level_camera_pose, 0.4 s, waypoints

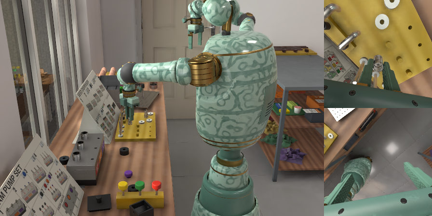R 191 443 2071, 0 100 0, 51 0 86, 110. L -170 747 1720, -1 100 0, 66 1 -76, 21. Base. Camera 807, 0 37 93, 100 0 0
R548611768500600500551500586110 L457687680499600500566501424021 B500500500

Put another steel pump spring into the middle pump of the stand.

L453667671500600500566500425000
